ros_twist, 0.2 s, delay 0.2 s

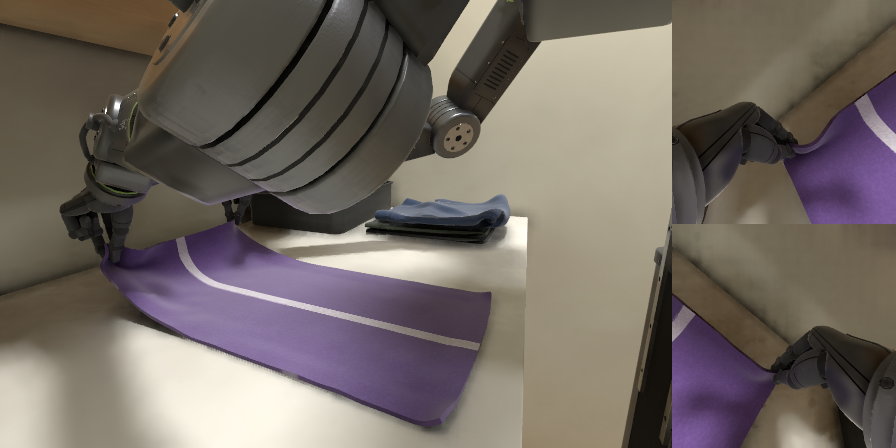R 592 -36 76, 20 8 -98, 98 4 21, 0, tips 10 32 105, 20 40 105, 6 42 107, -8 36 47, -18 35 43. L 591 201 76, 20 -8 -98, -98 3 -21, 0, tips 11 -34 105, 21 -41 105, 5 -41 105, -8 -36 47, -18 -35 42. Base. Camera 98 480 220, 45 -86 -22, -89 -46 -1

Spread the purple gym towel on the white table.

right_twist: {linear: {x: -0.002, y: 0.000, z: 0.001}, angular: {x: 0.00, y: 0.00, z: 0.00}}
right_gripper: {position: 0.000}
right_thumb: {thumb_x: 0.000, thumb_y: 0.000, thumb_z: 0.000}
right_index: {index_x: 0.000, index_y: 0.000, index_z: 0.000}
right_middle: {middle_x: 0.000, middle_y: 0.000, middle_z: 0.000}
right_ring: {ring_x: 0.000, ring_y: 0.000, ring_z: 0.000}
right_little: {little_x: 0.000, little_y: 0.000, little_z: 0.000}
left_twist: {linear: {x: -0.002, y: 0.000, z: 0.001}, angular: {x: 0.00, y: 0.00, z: 0.00}}
left_gripper: {position: 0.000}
left_thumb: {thumb_x: 0.000, thumb_y: 0.000, thumb_z: 0.000}
left_index: {index_x: 0.000, index_y: 0.000, index_z: 0.000}
left_middle: {middle_x: 0.000, middle_y: 0.000, middle_z: 0.000}
left_ring: {ring_x: 0.000, ring_y: 0.000, ring_z: 0.000}
left_little: {little_x: 0.000, little_y: 0.000, little_z: 0.000}
cmd_vel: {linear: {x: -0.002, y: 0.000}, angular: {z: 0.00}}
